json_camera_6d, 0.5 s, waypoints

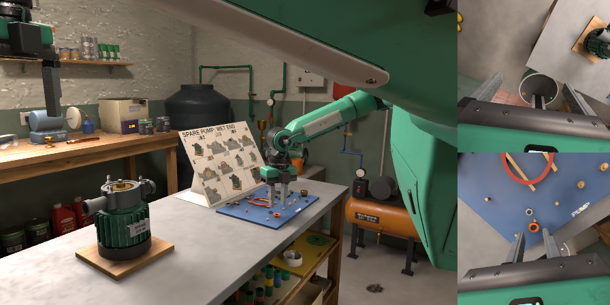R 159 162 1064, -1 98 20, 92 -7 39, 33. L -292 -56 451, 1 98 21, 34 -20 92, 110. Base. Camera 1265, -1 -98 -21
{"right": {"position": [0.159, 0.162, 1.064], "rotation": [-0.397, -0.190, 0.898, 0.918, -0.072, 0.391], "gripper": 0.033}, "left": {"position": [-0.292, -0.056, 0.451], "rotation": [-0.941, -0.064, 0.333, 0.339, -0.200, 0.919], "gripper": 0.110}, "base": [0.000, 0.000, 0.000]}

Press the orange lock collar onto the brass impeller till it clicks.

{"right": {"position": [0.158, 0.184, 1.069], "rotation": [-0.389, -0.193, 0.901, 0.921, -0.081, 0.381], "gripper": 0.033}, "left": {"position": [-0.292, -0.056, 0.451], "rotation": [-0.941, -0.065, 0.332, 0.339, -0.200, 0.919], "gripper": 0.110}, "base": [0.000, 0.000, 0.000]}
